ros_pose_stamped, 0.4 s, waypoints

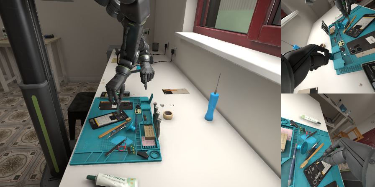R 256 -297 850, 0 -2 -100, -78 -63 1, 3, tips 12 31 105, 20 45 106, 5 47 105, -8 35 52, -18 34 47. L 421 -119 842, -6 0 -100, -13 99 1, 0, tips 28 -65 79, 24 -89 104, 5 -33 54, -8 -32 49, -18 -31 46. Base. Camera 189 -866 1180, 25 86 -45, 96 -26 2
right_pose: {position: {x: 0.2555, y: -0.2968, z: 0.8497}, orientation: {x: 0.902, y: -0.431, z: 0.007, w: 0.010}}
right_gripper: {position: 0.0027}
right_thumb: {thumb_x: 0.0124, thumb_y: 0.0311, thumb_z: 0.1047}
right_index: {index_x: 0.0200, index_y: 0.0453, index_z: 0.1060}
right_middle: {middle_x: 0.0051, middle_y: 0.0474, middle_z: 0.1052}
right_ring: {ring_x: -0.0082, ring_y: 0.0345, ring_z: 0.0518}
right_little: {little_x: -0.0176, little_y: 0.0339, little_z: 0.0471}
left_pose: {position: {x: 0.4209, y: -0.1193, z: 0.8421}, orientation: {x: 0.063, y: -0.998, z: -0.003, w: 0.028}}
left_gripper: {position: 0.0000}
left_thumb: {thumb_x: 0.0277, thumb_y: -0.0652, thumb_z: 0.0791}
left_index: {index_x: 0.0236, index_y: -0.0891, index_z: 0.1042}
left_middle: {middle_x: 0.0046, middle_y: -0.0334, middle_z: 0.0537}
left_ring: {ring_x: -0.0079, ring_y: -0.0317, ring_z: 0.0494}
left_little: {little_x: -0.0182, little_y: -0.0313, little_z: 0.0462}
base: {forward: 0.0000, left: 0.0000, turn_left: 0.000}

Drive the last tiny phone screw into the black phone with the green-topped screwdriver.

right_pose: {position: {x: 0.2559, y: -0.2979, z: 0.8442}, orientation: {x: 0.902, y: -0.431, z: 0.007, w: 0.010}}
right_gripper: {position: 0.0000}
right_thumb: {thumb_x: 0.0124, thumb_y: 0.0351, thumb_z: 0.1036}
right_index: {index_x: 0.0197, index_y: 0.0433, index_z: 0.1046}
right_middle: {middle_x: 0.0055, middle_y: 0.0461, middle_z: 0.1051}
right_ring: {ring_x: -0.0083, ring_y: 0.0346, ring_z: 0.0516}
right_little: {little_x: -0.0172, little_y: 0.0339, little_z: 0.0471}
left_pose: {position: {x: 0.4209, y: -0.1197, z: 0.8418}, orientation: {x: 0.063, y: -0.998, z: -0.004, w: 0.028}}
left_thumb: {thumb_x: 0.0277, thumb_y: -0.0653, thumb_z: 0.0789}
left_index: {index_x: 0.0240, index_y: -0.0923, index_z: 0.1023}
left_middle: {middle_x: 0.0046, middle_y: -0.0334, middle_z: 0.0536}
left_ring: {ring_x: -0.0079, ring_y: -0.0318, ring_z: 0.0493}
left_little: {little_x: -0.0181, little_y: -0.0313, little_z: 0.0461}
base: {forward: -0.0002, left: 0.0000, turn_left: 0.001}
